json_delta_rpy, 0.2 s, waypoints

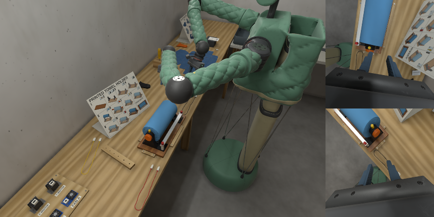R 442 197 284, 18 32 -93, 87 -50 0, 40. L 569 349 282, 0 26 -97, 100 0 0, 40. Base. Camera 86 1403 1098, 32 -67 -67, -90 -43 -1

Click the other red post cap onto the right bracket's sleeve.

{"done": true}
